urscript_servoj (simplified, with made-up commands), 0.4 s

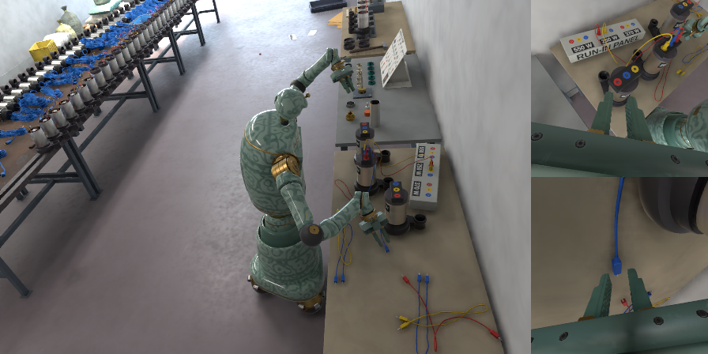R joints 41 68 -45 122 68 -111 -24, 478 -422 42, 38 -41 -83, 91 33 25, 25. L joints 86 79 -32 107 155 -110 16, 450 338 388, 37 -59 -72, -84 -54 1, 19. Torso joints 244. Base. Camera 231 -1660 1428, -13 78 -61, 99 3 -17
right: servoj([0.7179, 1.1832, -0.7851, 2.1238, 1.1924, -1.9328, -0.4201])
right: rq_move(198)
left: servoj([1.4950, 1.3772, -0.5556, 1.8687, 2.7037, -1.9143, 0.2740])
left: rq_move(210)
set_torso([0.244])
set_base([0.000, 0.000, 0.0000])

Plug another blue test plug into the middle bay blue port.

right: servoj([0.6934, 1.1374, -0.8283, 2.0716, 1.0612, -1.9289, -0.4238])
left: servoj([1.4945, 1.3774, -0.5556, 1.8685, 2.7036, -1.9136, 0.2731])
set_base([0.000, 0.000, 0.0003])
